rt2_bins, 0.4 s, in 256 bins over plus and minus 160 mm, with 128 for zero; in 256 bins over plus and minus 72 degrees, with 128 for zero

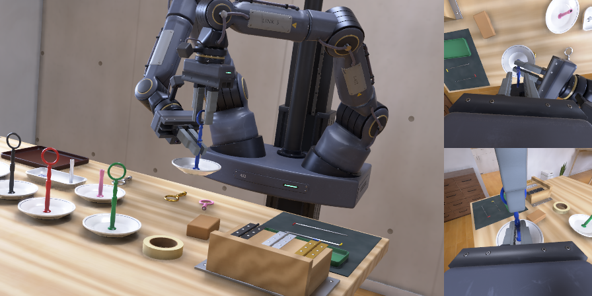R 536 -74 934, 47 80 -38, 86 -50 1, 9. L 536 -73 1004, 0 0 -100, -34 -94 0, 24. Camera 1753 424 1223, -92 -34 -21, -36 92 12

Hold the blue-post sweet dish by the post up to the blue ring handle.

0 128 128 128 128 128 128 255 128 128 128 128 128 128 150
